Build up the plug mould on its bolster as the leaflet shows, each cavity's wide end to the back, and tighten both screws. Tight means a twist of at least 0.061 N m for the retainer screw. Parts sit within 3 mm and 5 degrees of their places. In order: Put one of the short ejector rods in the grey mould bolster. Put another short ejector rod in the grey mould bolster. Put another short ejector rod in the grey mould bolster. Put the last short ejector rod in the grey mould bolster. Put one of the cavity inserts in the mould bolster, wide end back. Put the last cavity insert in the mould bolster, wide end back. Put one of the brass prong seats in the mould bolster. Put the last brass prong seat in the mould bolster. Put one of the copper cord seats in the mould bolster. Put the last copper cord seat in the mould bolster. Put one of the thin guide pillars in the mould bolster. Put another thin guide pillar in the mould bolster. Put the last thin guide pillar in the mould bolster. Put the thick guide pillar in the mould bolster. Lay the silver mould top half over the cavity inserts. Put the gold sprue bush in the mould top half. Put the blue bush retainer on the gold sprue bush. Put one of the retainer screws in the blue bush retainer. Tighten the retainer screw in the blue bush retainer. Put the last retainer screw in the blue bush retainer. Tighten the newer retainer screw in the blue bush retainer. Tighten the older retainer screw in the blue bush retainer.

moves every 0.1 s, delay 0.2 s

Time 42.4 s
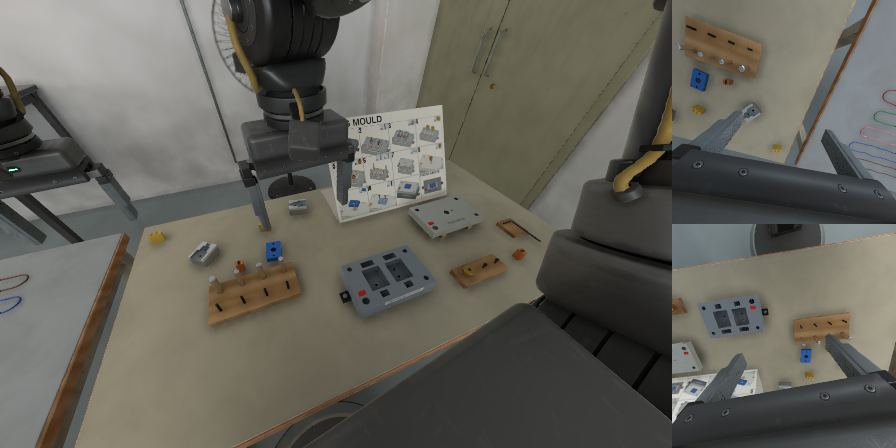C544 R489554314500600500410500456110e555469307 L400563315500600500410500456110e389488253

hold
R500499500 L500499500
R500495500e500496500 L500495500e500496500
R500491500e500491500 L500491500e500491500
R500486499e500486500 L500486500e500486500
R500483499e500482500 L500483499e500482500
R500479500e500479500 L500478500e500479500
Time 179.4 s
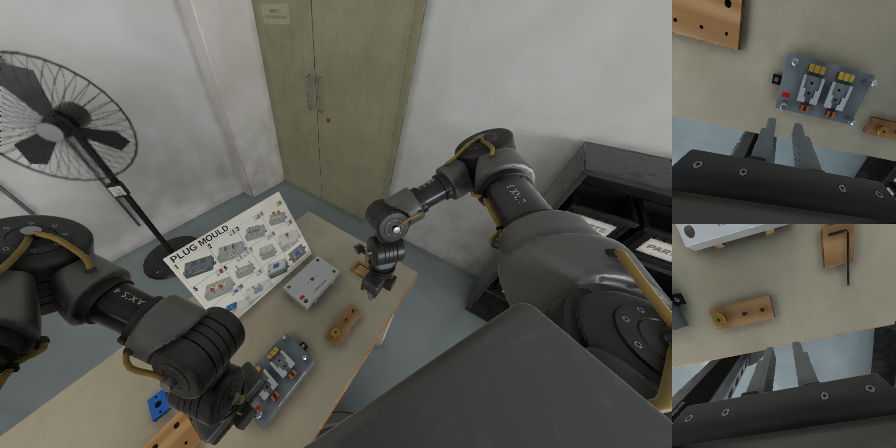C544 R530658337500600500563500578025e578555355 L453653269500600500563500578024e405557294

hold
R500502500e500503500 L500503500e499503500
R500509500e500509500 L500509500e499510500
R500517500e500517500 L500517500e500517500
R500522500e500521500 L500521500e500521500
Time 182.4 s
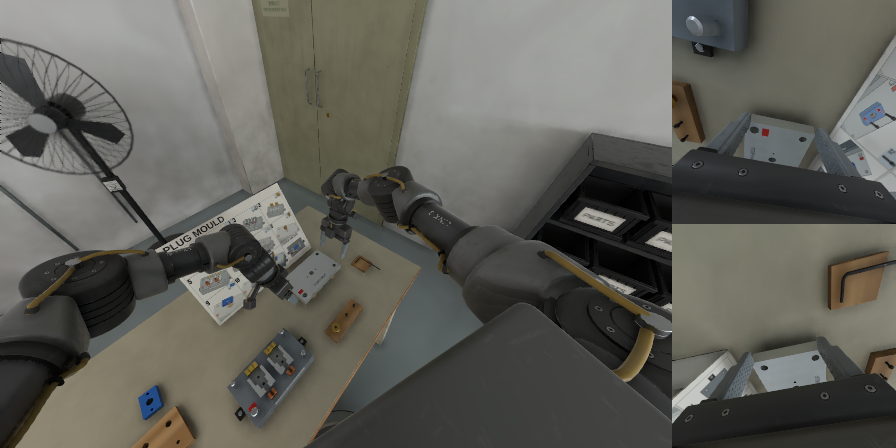C544 R497670390485597482577500436088e533575352 L459669344515597518423500564088e409576292

L501500500
hold
hold
hold
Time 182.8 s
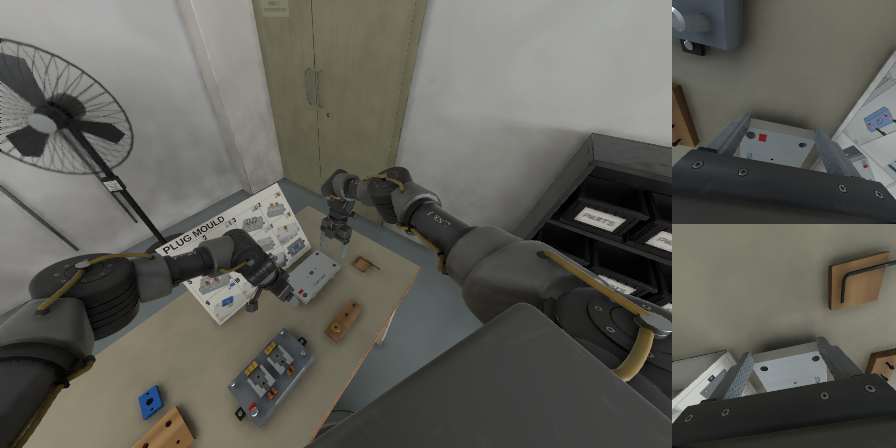C544 R497670390485597481577500436088e533575352 L459670345515597519423500564088e409576293

R499507499 L501507500
R499515498 L503514501
R498521496 L504520502
R498522496 L504521504500499500500
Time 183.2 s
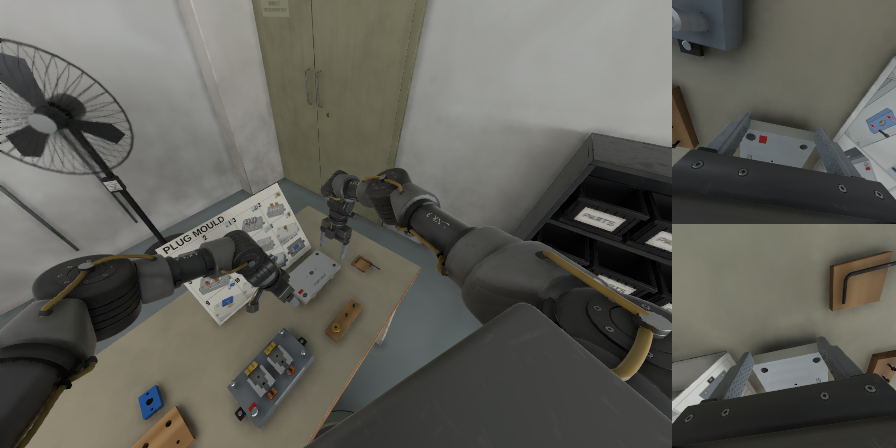C544 R497673390485597481577500436088e531577351 L460673345515597519423500564088e411578293

R495518494500499500500 L505517505
R495510493 L506509506
R494504493 L506503506
R495501493 L506501506
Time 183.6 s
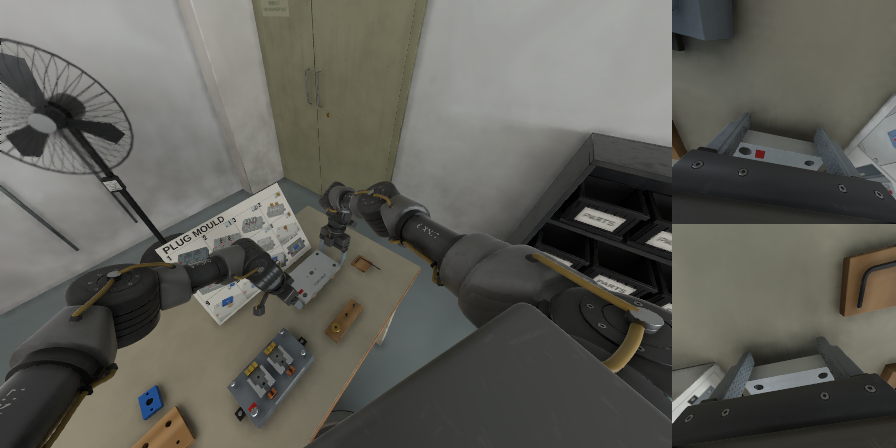C544 R495680387485597481578500437088e528582348 L462680347515597519423500563088e416583292

R494500491 L507499508
R492500490 L508499510
R491500489
R490500489498499502500
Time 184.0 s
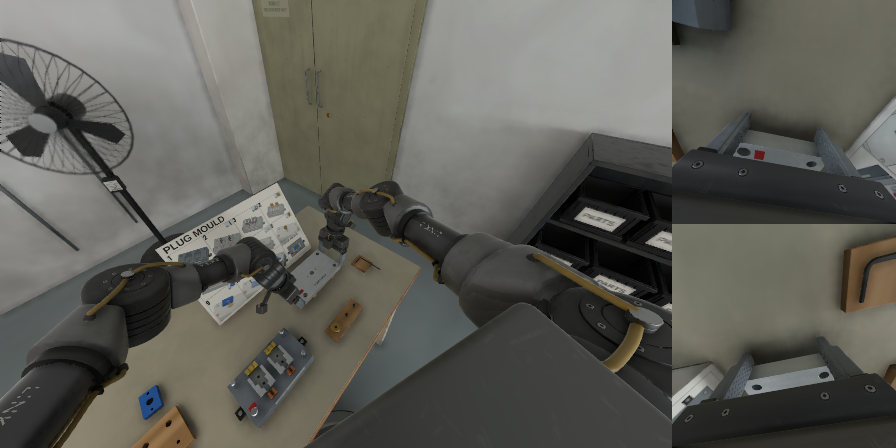C544 R495680387486598483577500436088e530582349 L462680347514598516423500564089e420583293

hold
hold
hold
R490500490
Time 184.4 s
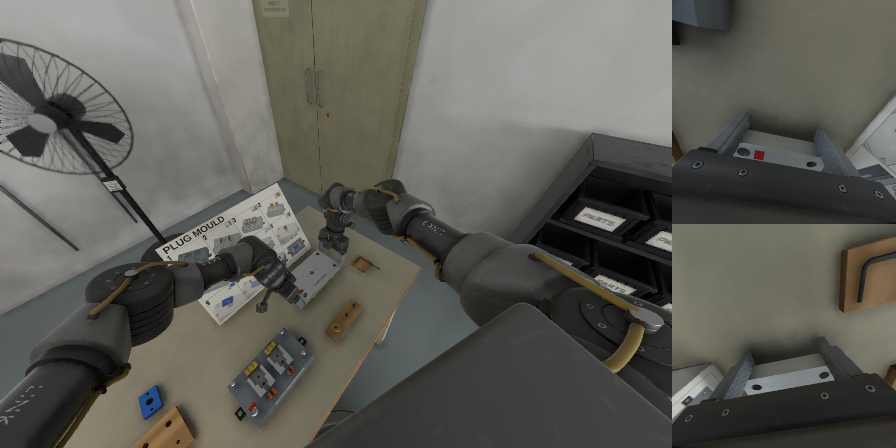C544 R495680387487598484577500436088e531581350 L462681347514598516423500564089e420583293

hold
R490496490 L508495508
R490491490 L508490508
R491482490 L508480508
R491473489 L509469508
R491468488 L508464507
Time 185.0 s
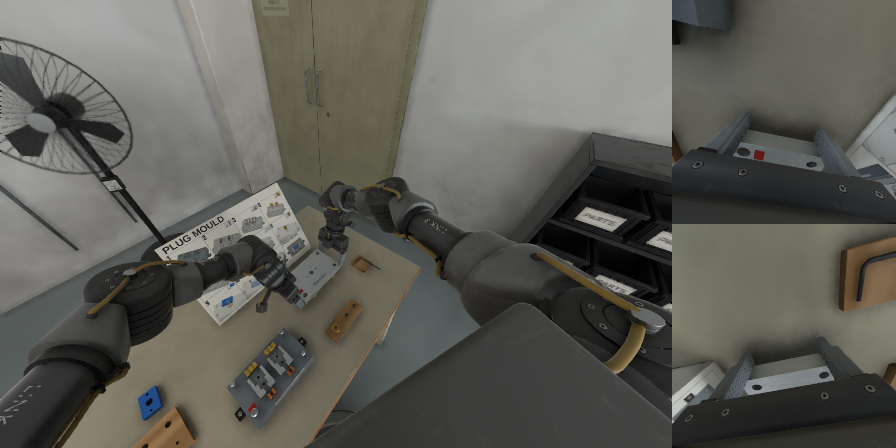C544 R495677386487598484577500436088e534579350 L462678347513598515423500564089e419581293

R490468486 L508463504e489479503
R488470482 L506466501e485479501
R487474477 L504470496e482482499
R486480469 L503477488
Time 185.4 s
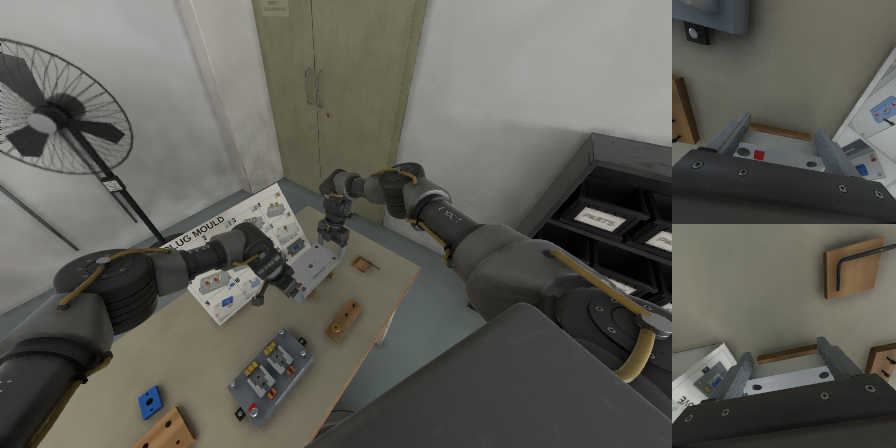C544 R495666385487598485577500436088e541571354 L462667346513598516423500564089e414573294

R484485463e516492503 L502482483
R483491459 L501488478
R482494458 L500491477
R482496457 L500493476
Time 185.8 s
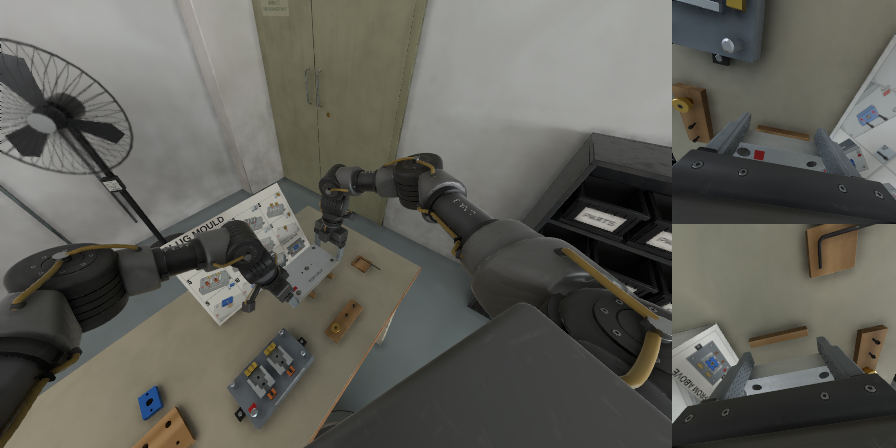C544 R492661376487598485577500436088e548567356 L459661336512598516423500564089e405570292

R482497457 L500494476
R482498457 L500494476
R482497458 L500494477e481499490
R482497457 L500494476
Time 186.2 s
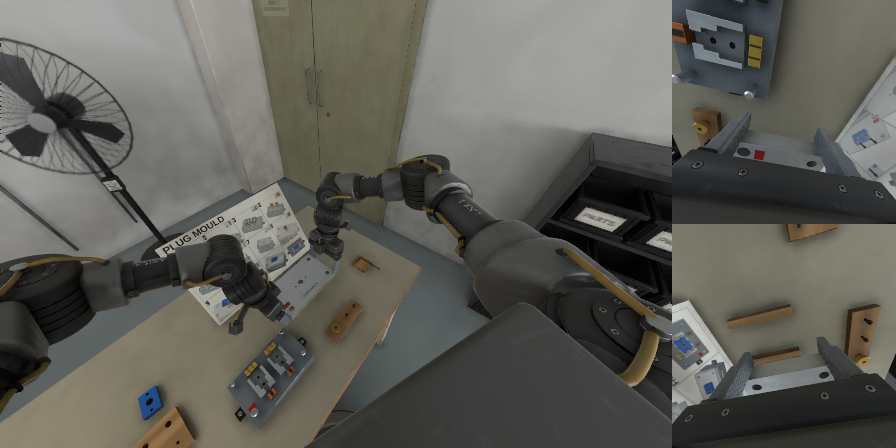C544 R488661363487598485577500436088e551569355 L455661323512598516423499564089e395571287

R483497457 L500494476
R483497457 L500494476
R483497457 L500494476
R482497457 L500495476
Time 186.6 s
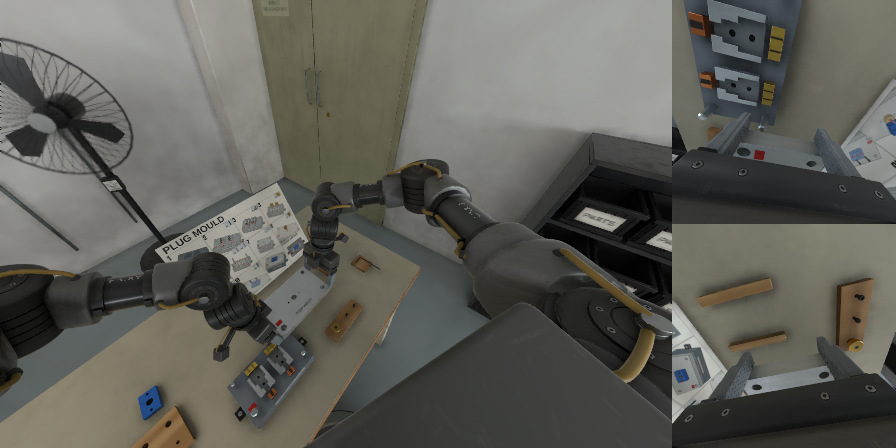C544 R485661349487598484577500436088e550572355 L452661310512598516423499564089e388572283

R482497457 L500495476
R482497457 L500495476
R483496457e487506497 L500495477
R482496456e486505497 L499495476
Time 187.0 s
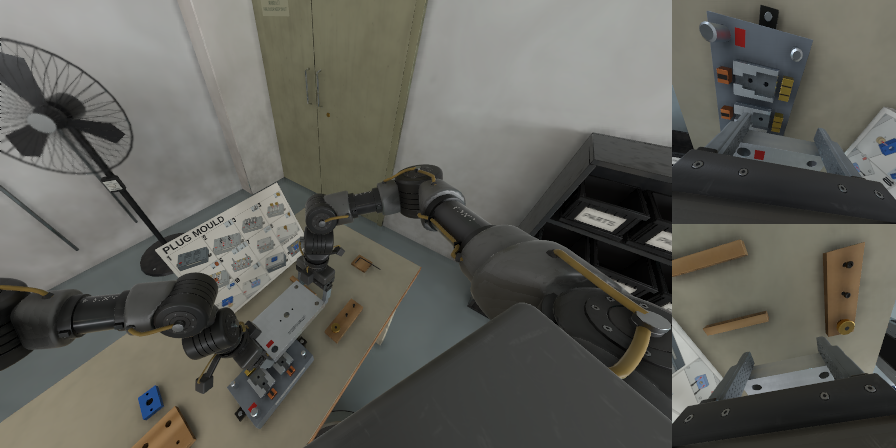C544 R481661336488598484577500436088e547574354 L448661297512598516423499564089e382573279

R482496457 L499495477
R483497456 L500495476
R483497457 L500495477e489503489
R484497459 L500495479e489502490
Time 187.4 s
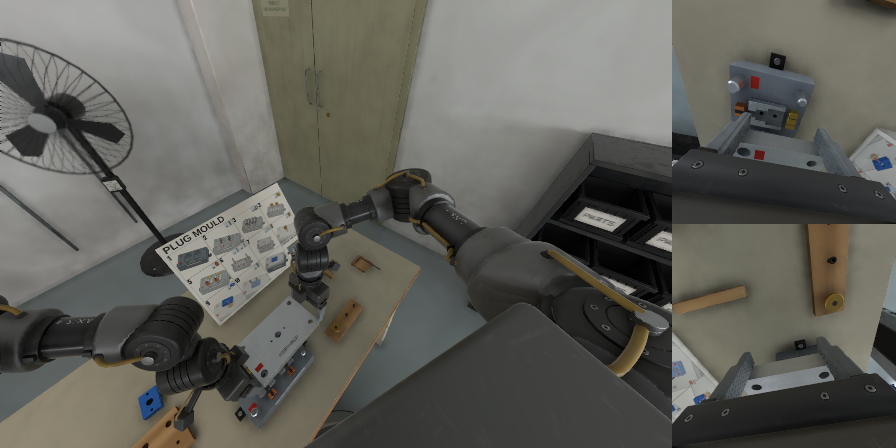C544 R478661323488598485577500436088e541576353 L445661284512598516423499564089e378575274

R485497462 L501496482e490503490
R486499468 L503498488
R487501475 L504501494
R489502482 L506502502
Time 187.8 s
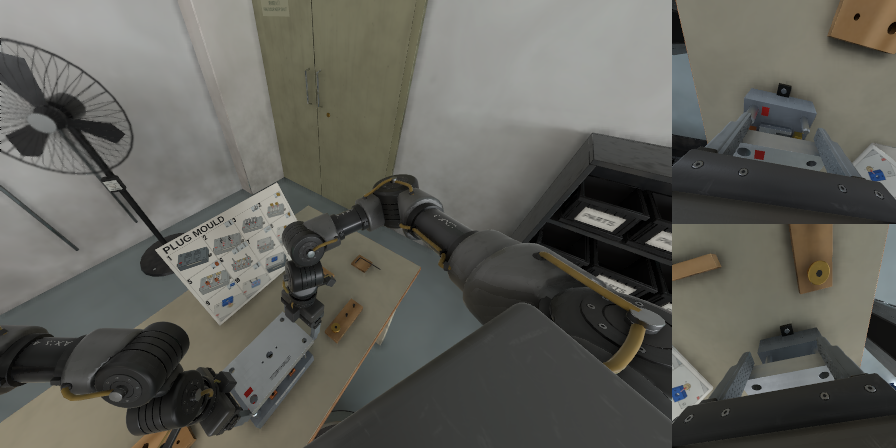C544 R475662313488598485577499436088e534579351 L442662273513598516423499564089e375576271

R491502486 L507502506503500497500
R492500488
L508497509
R491496489497499504500
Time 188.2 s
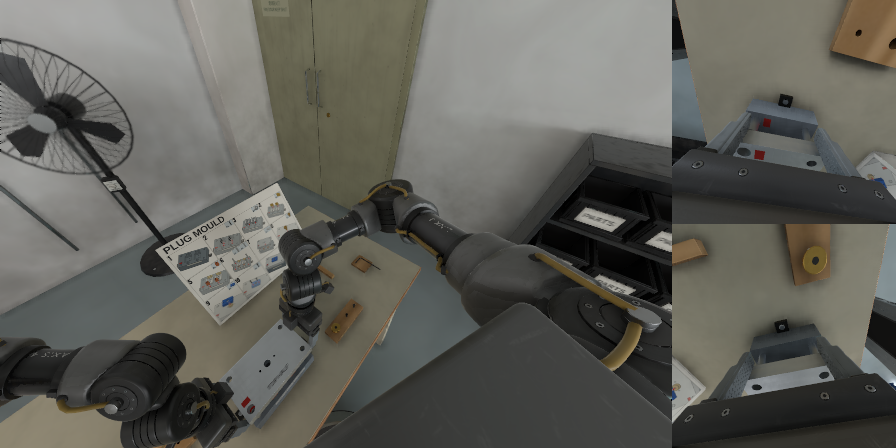C544 R474664310488598484577499436088e533581350 L441664271513598516423500564089e374579269

hold
L508495509
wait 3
R490496489497498504500 L508495508
R490497489 L508497507504498497500
R491499488 L508499508
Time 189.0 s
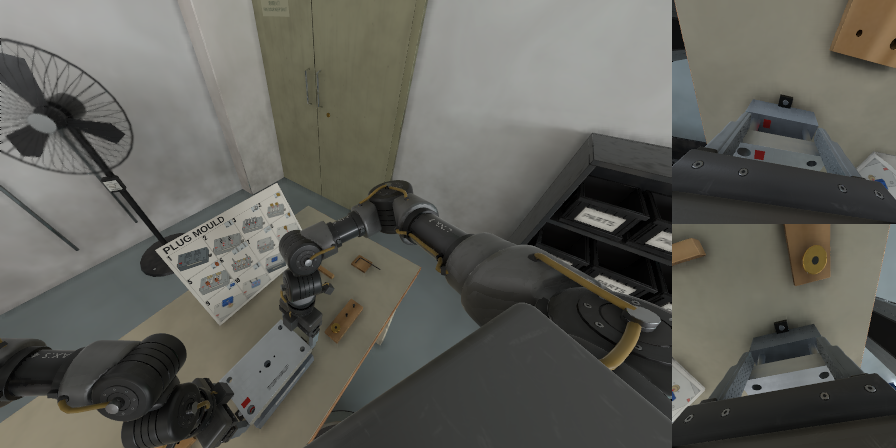C544 R474665310488598484577499436088e533581350 L441664271512598516423500564089e374579269

R491501489 L508500509
R491502489 L508501509503500497500
R491501489 L508501509
R491501489 L508501509
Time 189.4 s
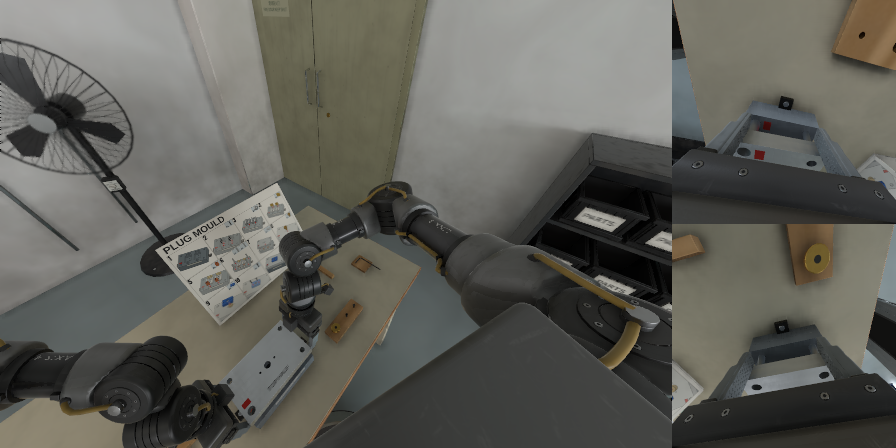C544 R474666310488598484577499437088e533583350 L441666270512598516422499563089e374581268

R491501489 L508500509
R492502489 L508500509
R492502489 L508500509
R492502489 L508501509
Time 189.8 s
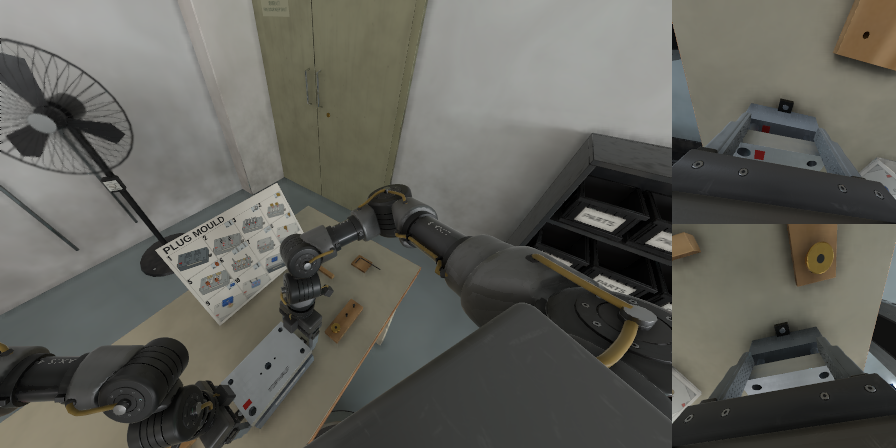C544 R474668310488598484577499437088e533584349 L441668270512598516423500563089e373583267

R491501489 L508501509
R491501489 L508501509
R491500489 L508499509
hold
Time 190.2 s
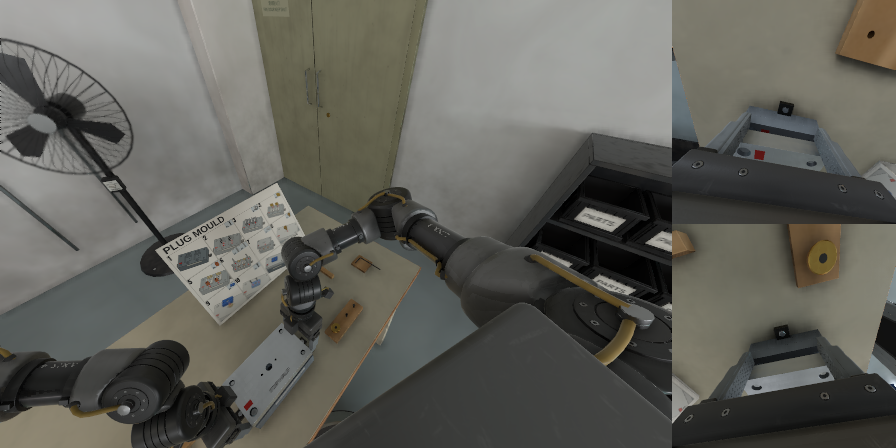C544 R474670310488598484577499436088e534586349 L441671270512598516423499563089e373585265

R492500489
hold
hold
R494499492 L506497506
R497499495 L503497502
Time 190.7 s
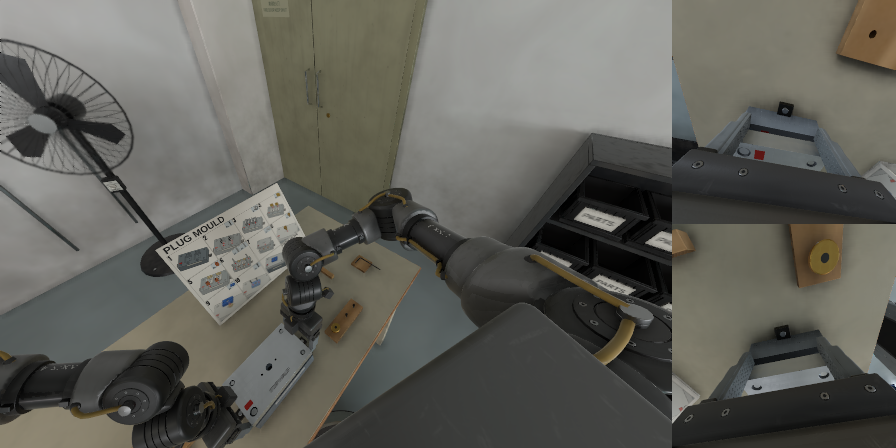C544 R474671311487598484577500437088e534586349 L441671271512598516423499563089e372585265

R500498500 L500496498
R504497504 L496495493
R507496508 L494496490
R507496508 L494496491
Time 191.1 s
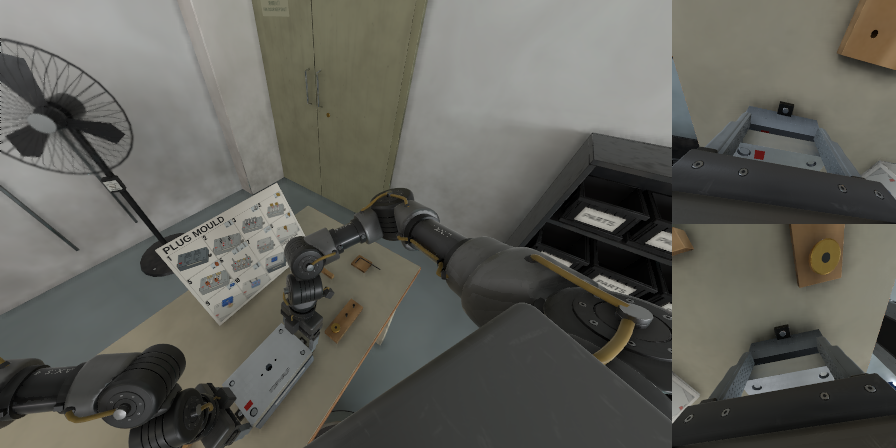C544 R474670311485597482578500437088e536586349 L441670270514597518423499563088e370586262

R504489505 L496488496
R502480502 L498478500
R504471502 L496470502500502500500
R512468505501500499500 L488466505499505501500
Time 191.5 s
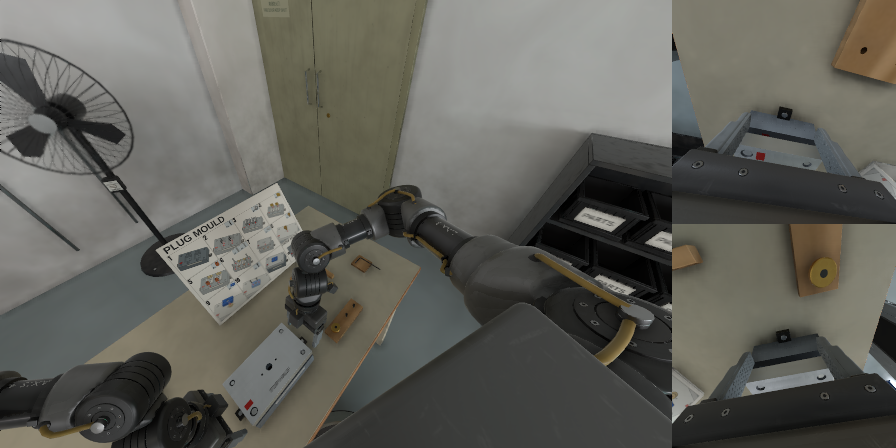C544 R476667313485597482578500437088e540583351 L438666267515597519422500563088e368582262

R527475512503500497500e517473510 L471470512497512503500
R542483519504500496500e528467511 L454477519495519505500
R555489526505500495500e541469510 L441482518494527506500e469463460
R562490529506500495500e550475506 L435485512494532508500e476466465
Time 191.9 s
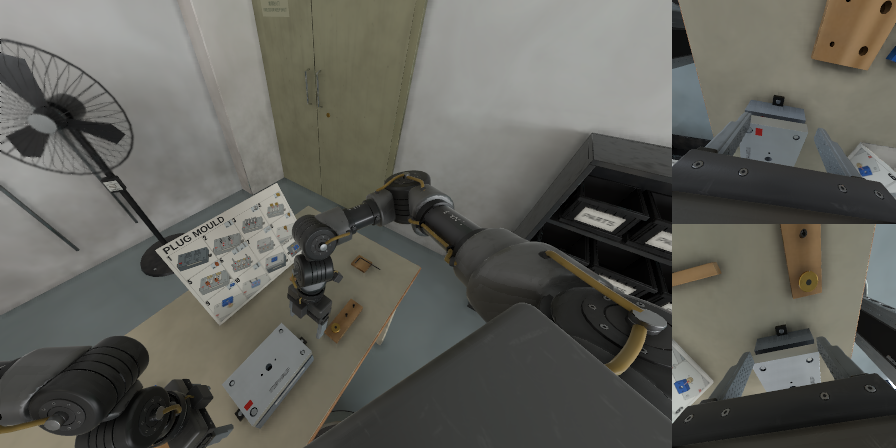C544 R484656317487598484578500437088e546571355 L430654271514598515431499572088e360566257

R566490530507500494500e551472503 L437489499495535510500e482475470
R565490530507500494500e550472499 L445493488496533510500e486483474
R559491526506500495500e548479495 L461497485498525508500
R549492521505500496500e544485493 L476499488499516505500
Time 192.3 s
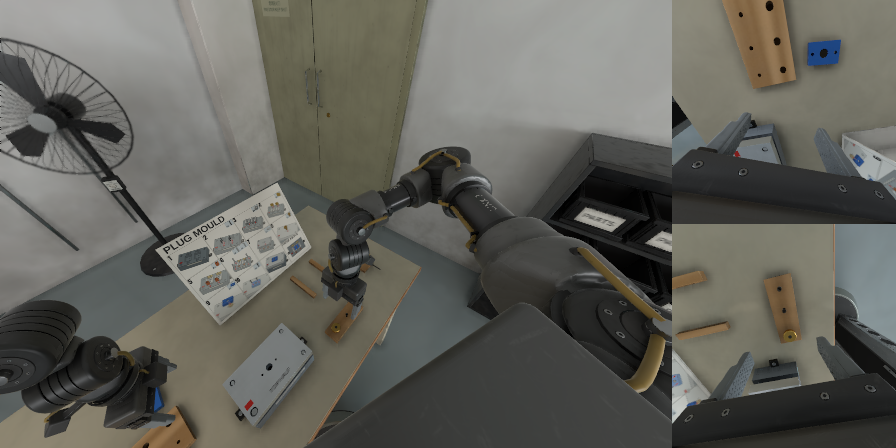C544 R510651328494600493578501437088e568560356 L404648274506600502470500595088e351555243

R535494516504500497500 L489501494499508503500
R522497511502500497500 L496501499
R511499506
hold
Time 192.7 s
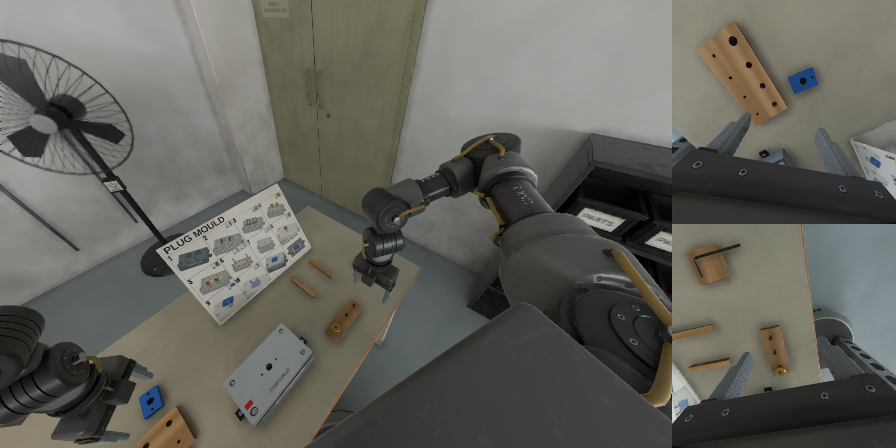C544 R528649337499600500578501437088e582556354 L395648270500600500490500599088e350554240

hold
hold
R500500500
B500500505
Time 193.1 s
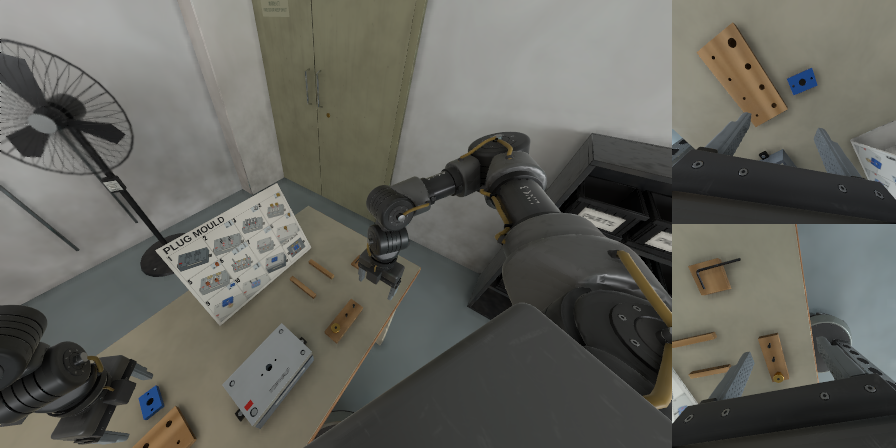C544 R530649337500600500578500437088e583556353 L395649270500600499489501599088e350554240

B500500517
B500500530
R498499499 L498500498 B500500532
B500500520
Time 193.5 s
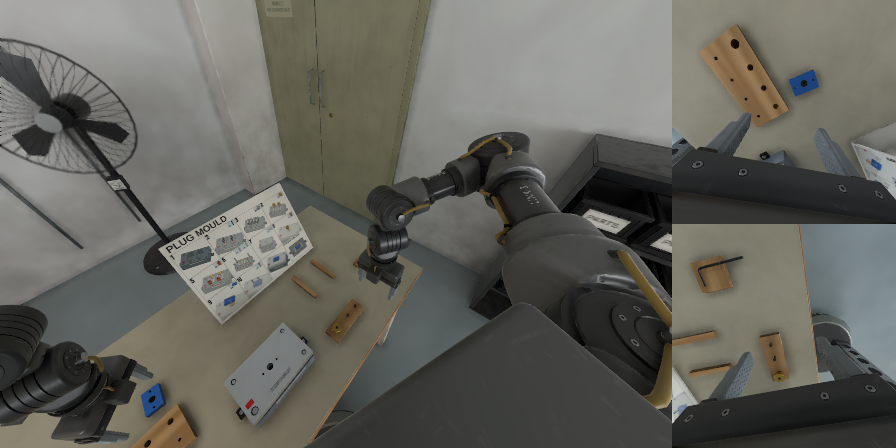C544 R529649337500600500578500437088e580556354 L395648270500600499489501599088e349554237

L500500500
L503499502
hold
hold
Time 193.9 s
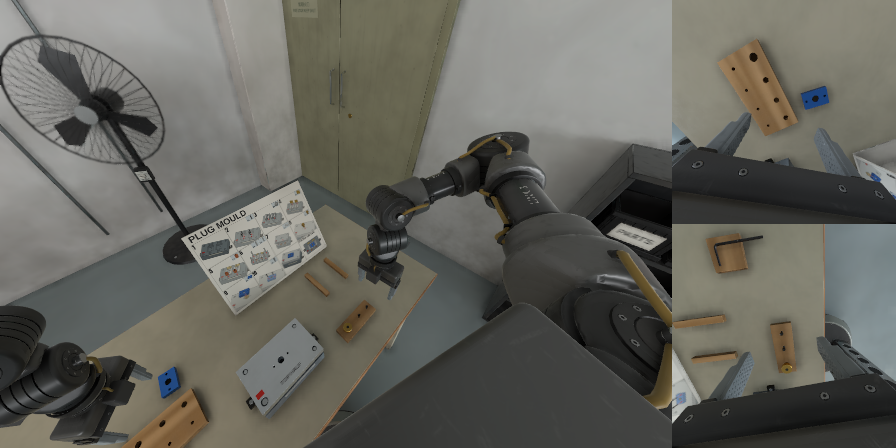C544 R530648338500600500578500437088e583556354 L396649270500600500489500599088e351554240

hold
hold
hold
hold
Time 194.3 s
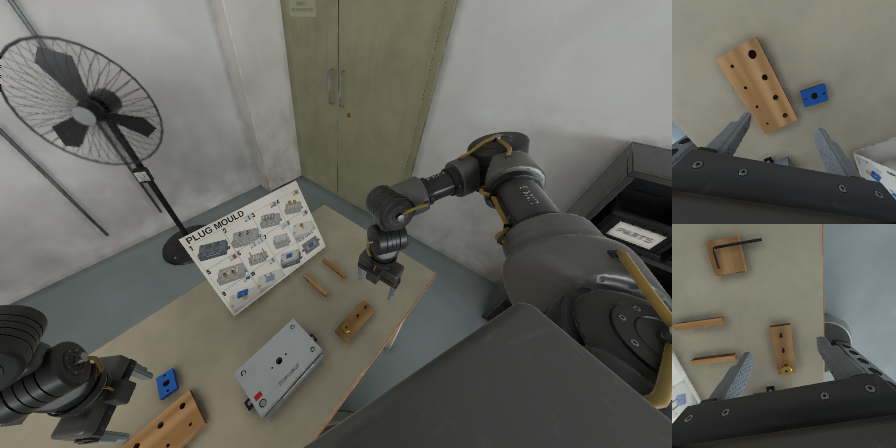C544 R530649337500600500578500437088e583556354 L395648270500600500489500599088e350554240

R498502498500494500460
R493505494500486500460
R486509487500474500460
R481512483500464500461
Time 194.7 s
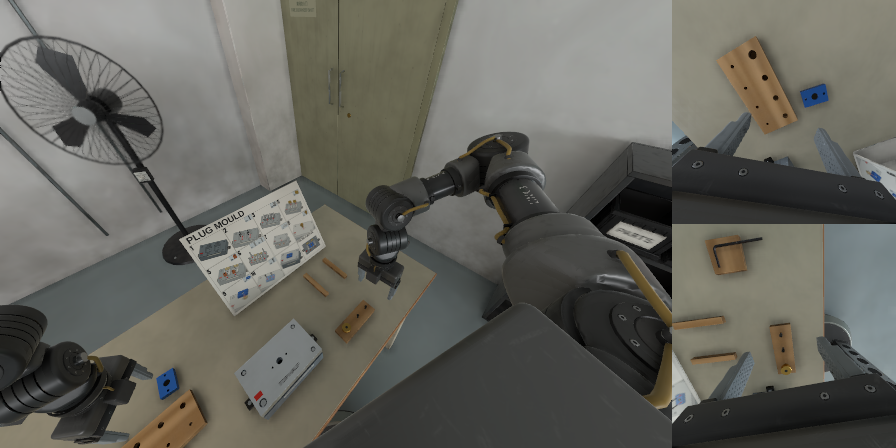C544 R529649337500600500581500442088e580557354 L395648270500600499489500599088e350554240

R479514480500458500500
R478515480500455500500e465512505
R477516479500453500500
R477515480500455500500
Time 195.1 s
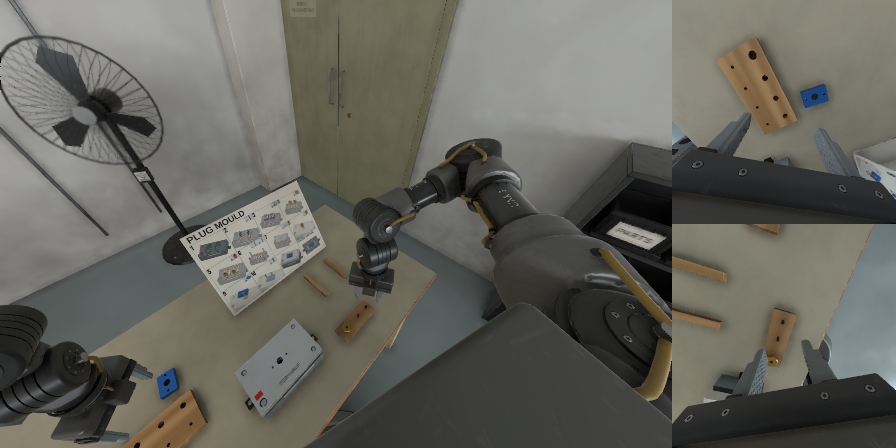C544 R521654330500600500600500490044e568562356 L395648270500600499489500599088e350554240

R479514480500458500500
R482514482500462501500
R486518486500470501500
R491521491500480500500
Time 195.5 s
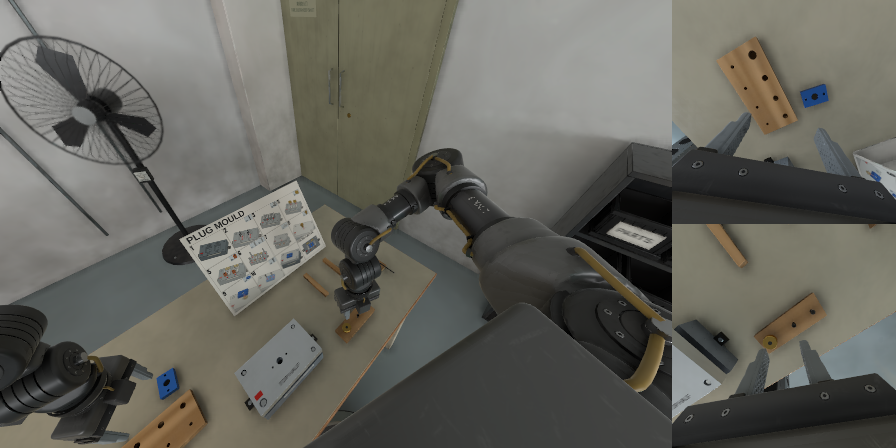C544 R512661322501600500586499551043e554569356 L395648270500600500489500599088e350554240

R495520495500489500500e492514497
R498517498e498510498
R499510500
R501503500500500500500
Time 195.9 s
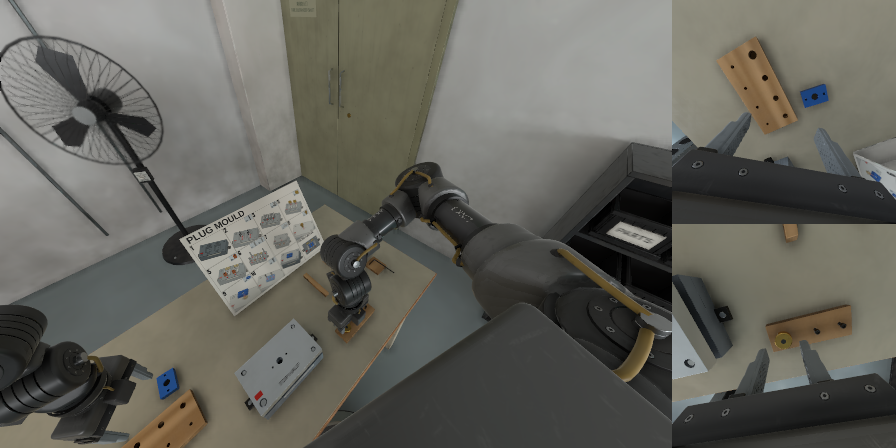C544 R508669318500600500570500572043e549575355 L395648270500600500489500599088e350554240

R500500500
hold
hold
hold
R500505501
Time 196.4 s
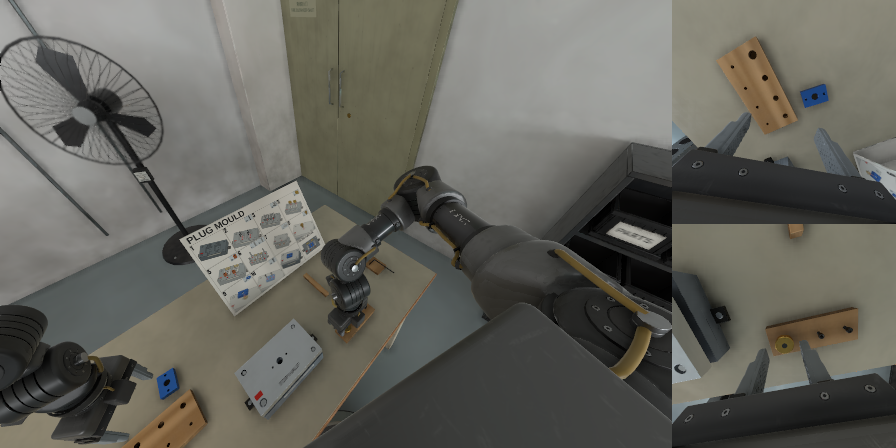C544 R508671318500600500570500572043e549576354 L395649270500600500489500599088e350554240

R501510501
R501512501
R501510501500500500460
R500506500500500500460
R500502500500500501461
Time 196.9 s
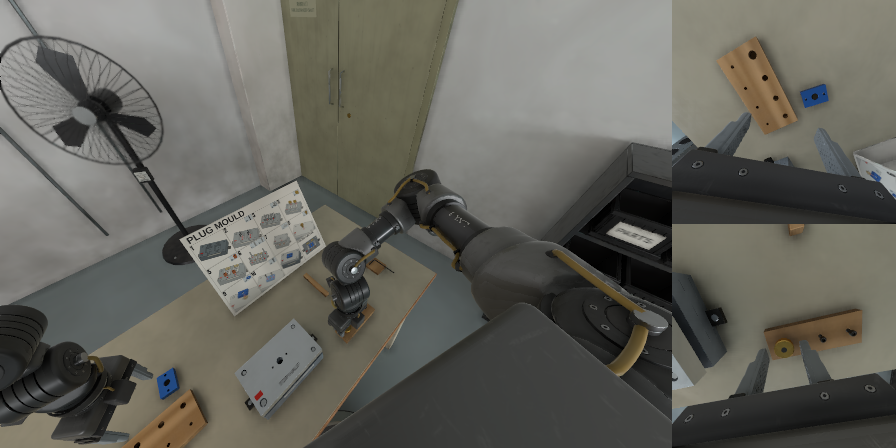C544 R508675319500600500570500572043e550579354 L395649270500600500489500599088e350554240

hold
R500500500500500500500
hold
hold
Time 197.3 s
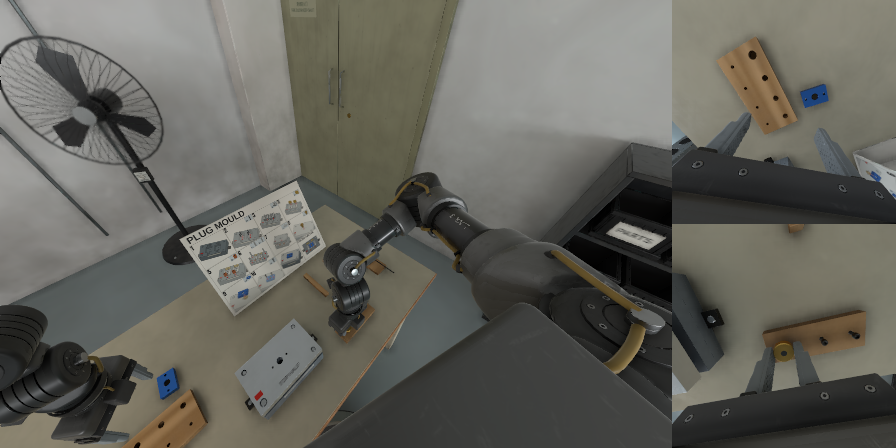C544 R508675319500600500570500572027e551579354 L395649270500600500489500599088e350554240

hold
hold
R500493500 L497507505500494500485
R499484500 L493517513500487500500
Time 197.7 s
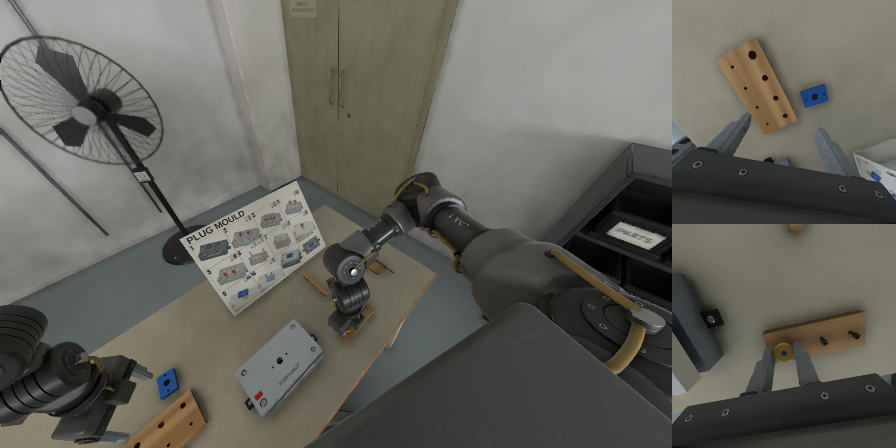C544 R508675319500600500570500572027e551579354 L395649270500600500489500599088e350554240

R496471498 L487531523500477500500
R491464495e483471505 L483542531500469500500
R479465489e463462503 L483545530500469500500
R466469481e448465498 L485542525501474500500
